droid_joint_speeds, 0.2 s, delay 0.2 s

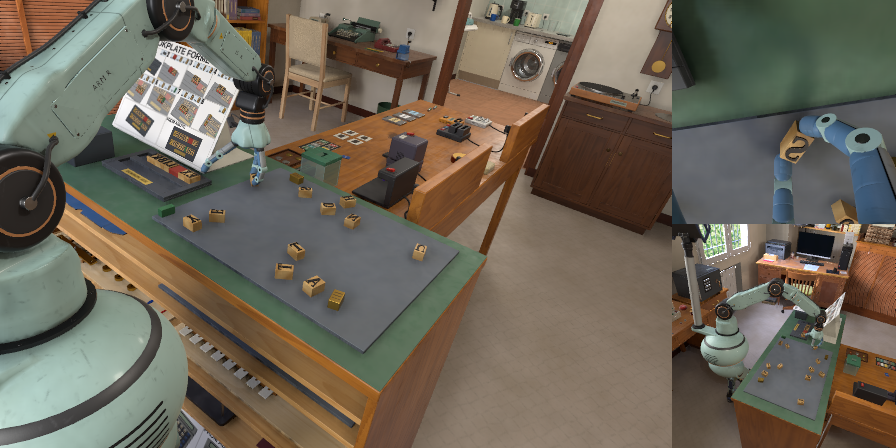R joints 75 53 69 9 56 50, 145 -614 891, 0 0 -100, -65 -76 0, 93, tips 0 -111 126, 23 11 147, -23 12 147. Torso joints 276. Base. Camera -586 164 1412, 43 -74 -51, -81 -57 14

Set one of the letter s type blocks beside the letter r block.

[0.01, -0.08, 0.00, -0.01, 0.08, 0.00, 0.45, 0.000, 0.000, 0.000, 0.000, 0.000, 0.000, 0.000, 0.000, 0.000, 0.000, 0.000, 0.000, 0.00]
